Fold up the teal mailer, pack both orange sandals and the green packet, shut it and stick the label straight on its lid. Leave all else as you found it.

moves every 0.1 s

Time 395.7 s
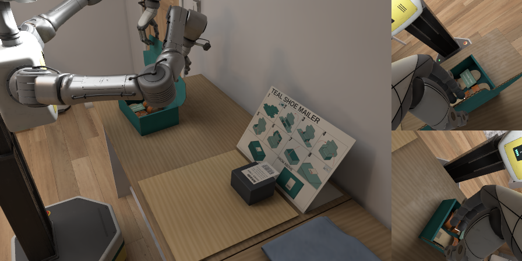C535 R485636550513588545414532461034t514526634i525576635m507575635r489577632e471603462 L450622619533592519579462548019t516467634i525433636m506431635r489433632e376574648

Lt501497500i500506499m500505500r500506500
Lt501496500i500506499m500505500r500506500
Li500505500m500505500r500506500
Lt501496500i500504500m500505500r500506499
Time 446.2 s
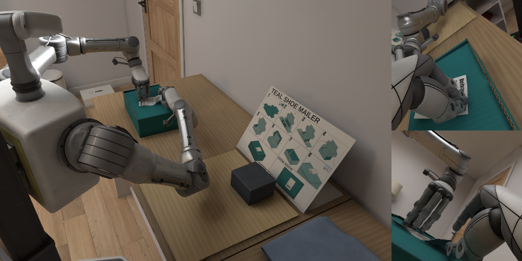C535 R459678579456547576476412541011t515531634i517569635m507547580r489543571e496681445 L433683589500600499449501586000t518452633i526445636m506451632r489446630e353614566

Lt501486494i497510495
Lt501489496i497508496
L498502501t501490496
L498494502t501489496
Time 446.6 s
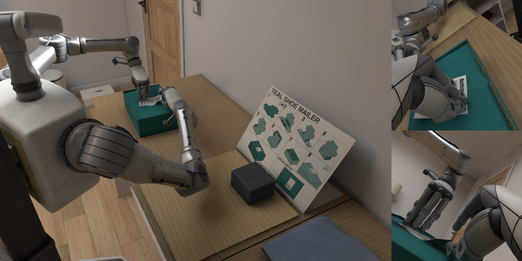C535 R460678579456547576477412541011t515531634i517569635m507547580r489543571e496681445 L433683589500600499449501586000t518452633i525445636m506451633r489446630e353614566

L495487511501502500500t501486494i497510495m500499500
L491483521501506500500t501483493i497512495m501500500
L489489526501507500500t502482493e525499501
L489498528500507500500t501484493i497511495m500499500e529503499
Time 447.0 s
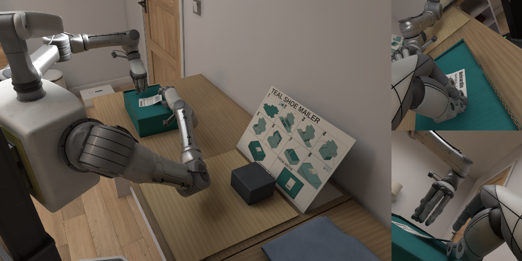C535 R459678579456547576476412541011t515531634i517569635m507547580r489543571e496681444 L430679597500600500454500589000t518452633i526446636m506451632r489446630e357612567

L491505522500505500500t500492497i497506497m500497501r500499500
L495511511500503501500t500494498i498505498m500497502r500499501
L498513503t501487495i497509496m500499501r500500501
L500510498501501500500t501485494i497510496r500501500
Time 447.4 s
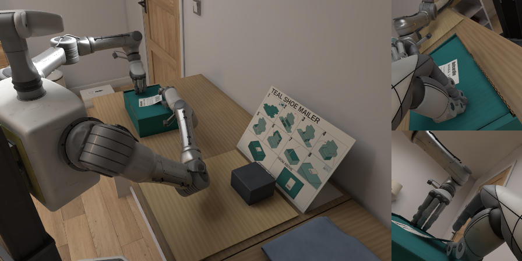C535 R460678579456547576477412541011t515531634i517569635m507547580r489543571e496681444 L427683604500600499459501591000t518452634i525445636m506451633r489445631e364615566

L499506497t501495498i499504498m500497502r500501500
Lt500499499i500502499m500495502
Lt500499499
Lt502491496i498506497m500498501
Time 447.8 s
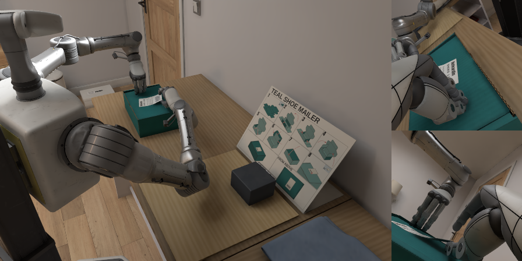C535 R460678579456547576477412541011t515531634i517569635m507547580r489543571e496681444 L427683604501600500460500591000t518453633i526446636m506450633r489446631e364616566

Rt500499500i500501500 Lt505476489i496514493m500503499r500503499
R499499499500504500500 L500506498t505477489i496514493m500502499r500502499
R495497501500507500500e517489499 Lt502482493i496510495m500499500
R492496501500509500500e543461507 L499507498t501489496i496506497m500498501r500499500
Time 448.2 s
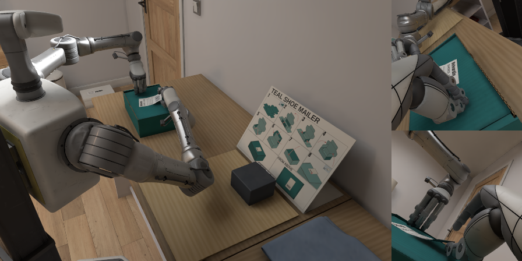C535 R458677580461547579479412542012t515530634i517570635m507547580r489543571e499679444 L427683604500600500459500591000t518451632i526445636m506451632r489448630e364616566

R495498499501510500500e551440514 Lt501488495i496508496
R501502497501514500500 L501509498t501489496i497509496
R499501498500515500500 L501510498t501490497i497509497
R496501500499516500500 L501510498501499500500t500491497i497508497m500499501
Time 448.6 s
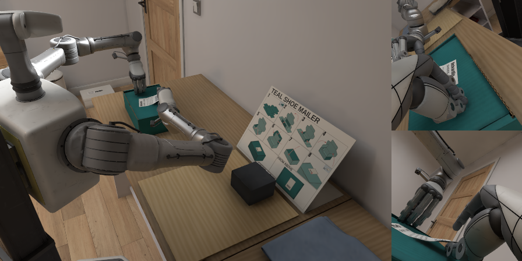C535 R458677579478546586489411545012t515530634i517570635m507547580r489543571e514658450 L427683604500600500459500591000t518452633i526446636m506451633r489447630e364616566

R496501500499513500500t501503500i500498500 Lt501491497
R498502500t501504500i500497500 Lt501494497i498505498m500497501r500499500
R500501500t501504500 Lt500501499i499501499m500496502r500498501
Rt501503500i500497500
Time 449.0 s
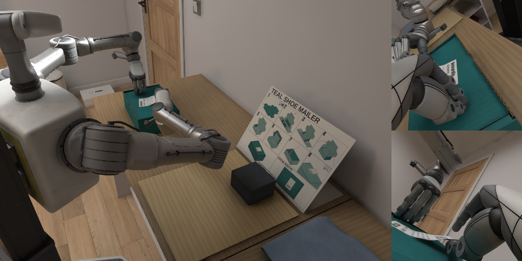C535 R457678579485547587493412546007t516534634i517568635m507547580r489543571e514656452 L427683604500600500459500591000t518453633i525446635m506450633r489446631e364616566

Rt500503500i500497500 L501509499500500500500i500500499m500496502
Rt500503500i500496500 L501509499t500500499i500499500
Rt500503500i500496500 Lt500501500
Rt500503500i500496500 Lt500501500i500499501
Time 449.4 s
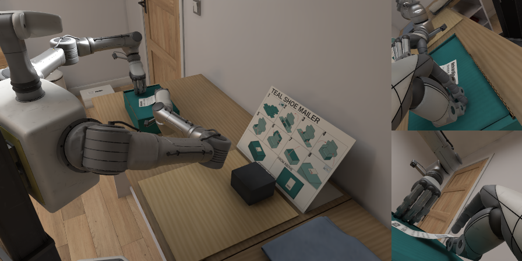C535 R457678579485547587493412546001t516538634i517563635m507547580r489543571e514656452 L427683603500600499459501591000t518454632i526446634m506448634r489445631e364616566

Rt500503500i500496500 Lt500501500
R502499499t500503500i500496500
Rt500503500i500496500
Rt501503500i501496500 Li501497501
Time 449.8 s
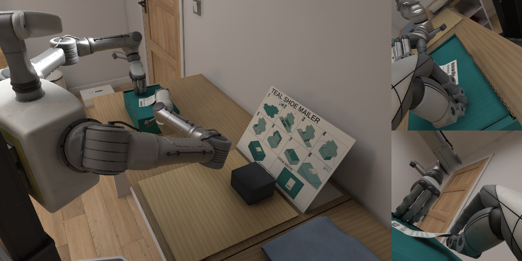C535 R458678579485547587492412546000t517541634i518559636m507547580r489543571e514656452 L427683603500600499459501591000t518455632i526446635m506447634r489445631e364616566

Rt501503500i501496500 Lm501499501
Rt500504500 Lt500501500
R499499500500500499500i499500500
R496496499501500493500t500501499i500497499
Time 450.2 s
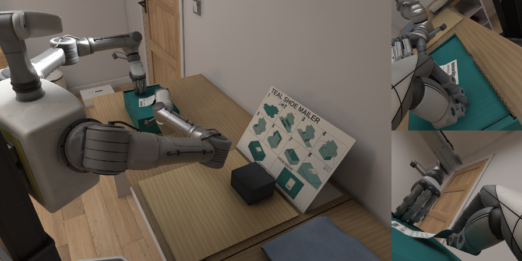C535 R457678579486547587492412546000t517543635i518558636m507547580r489543571e514655452 L427683603500600499459501591000t518456632i526446635m506448634r489445631e364616566

R492492498503500486500t500505498i501492497m500500498r500500498
R490491498503500483500t500505498m500500496r500500497
R490490498503501483500t500506498r500500497
R490490498503501482500t500504499i501496499m500500497r500500497
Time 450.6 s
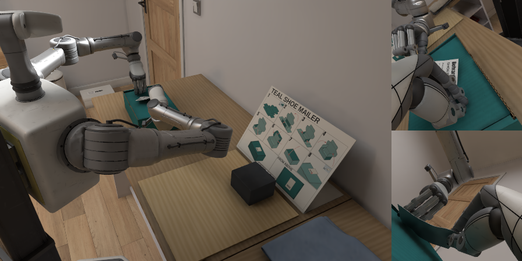C535 R453674578498544590469414542000t517543634i518556635m507547576r489543568e515648456 L427683603500600499459501591000t518456632i526446635m506448634r489445631e364616566

R490490498502500483500t500504499m500500497r500500497
R489490498502500483500t500504499m500500497
R489490498502500484500t500504499m500500497r500501498
R489491498502500486500
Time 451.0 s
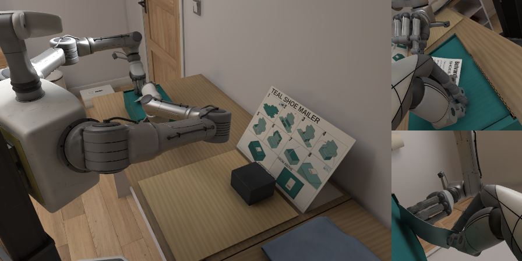C535 R449669578509540591449423539000t517543634i518556636m507547573r489544565e515638461 L427683603500600499459501591000t518456632i526446635m506448634r489445631e364616566

R491493498502500488500
R496496499501500493500
R499498500
hold
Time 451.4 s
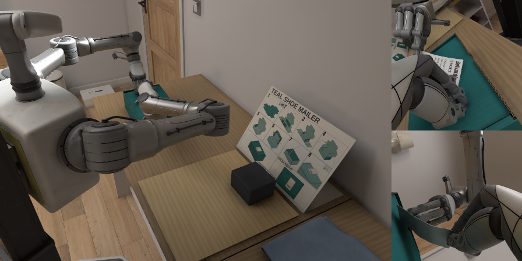C535 R447667577513538592443428538000t517543634i518556636m507547572r489544565e515633464 L427683603500600499459501591000t518456632i526446635m506448634r489445631e364616566

hold
R503492499498499507500 L500504499t500502500i501495502m500497501r500498500
R507486499497498515500 L501498499t498511501i502487503m500489502r500490501
R510487501496497517500 L501490497t497520501i502478503m500481502r500485500
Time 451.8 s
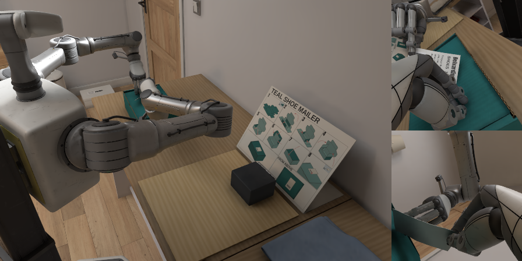C535 R449664578505542590452421540000t517543634i518556636m507547572r489544565e516633462 L428683604500600499459501591006t517462633i527440637m506441635r489439632e364616566

R510491502496495517500t500505498i500495498r500501499 L500481495t497520501i502480501m500480501r500481500
R509493504497493516500t500504498 L497473495t498512500i500485499m500486499e496484501
R509497507496492515500 L496472495i498494498m500493499r500492500
R510500509496491515500t500504499i501496499 L496477495t500500501
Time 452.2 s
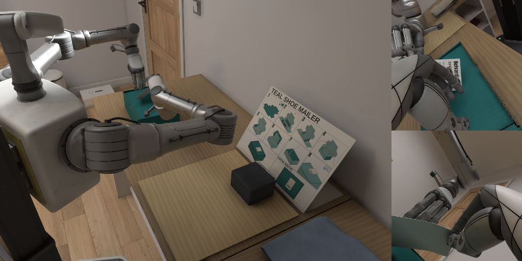C535 R452663580488547588466415541000t517542634i518555635m507547572r489545564e519637458 L427674603500600500459500591038t514478633i527422636m506424635r489424632e360610566

R510501509496491515500 L496482496t500499501
R510501509496491515500t500505499 L497487497i499501500
R510500508497492514500 L499491498
R507501503498495508500 L499495498t500499500
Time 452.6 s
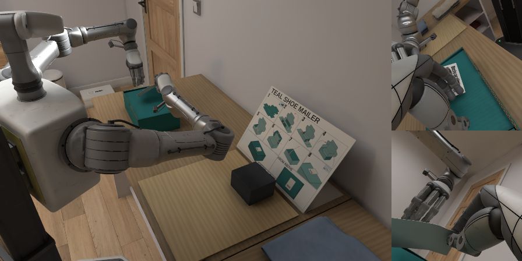C535 R455664585465547581480412543000t517543634i518556636m507547572r489545564e516649455 L426668602500600500459500591038t514477634i526422636m506424635r489423632e357607566

Rt500506498i500494498m500500499
R499498498501500501500t500505498i500495498r500500499 Lt500499500i499501500
Rt500504498i501496498 L500499498t500499500
Rt500505499
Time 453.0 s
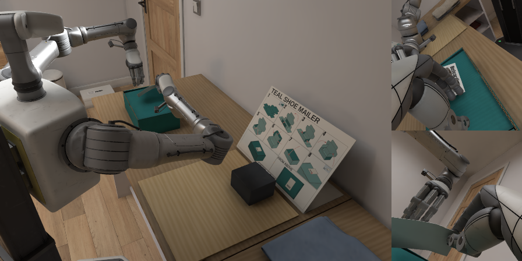C535 R455664585464547581481411543000t517543634i518556635m507547571r489545563e514653454 L425668602500600500459500591036t514476634i525423636m506424635r489423632e357607566

Rt500505499m500500501r500500501
Rt500504499
hold
R499498497
hold
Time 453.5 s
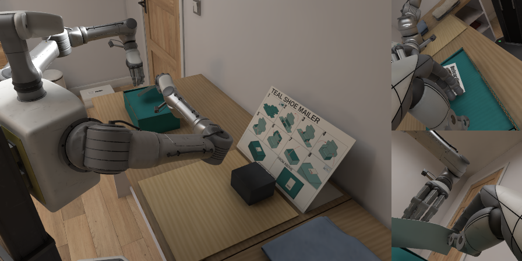C535 R455664585464546581481411542000t517543634i518556635m507547572r489545564e515653454 L426668602500600500459500591036t514475634i525423636m506424635r489423632e357607566

hold
hold
R498501504500493500500
R499506510500487499500
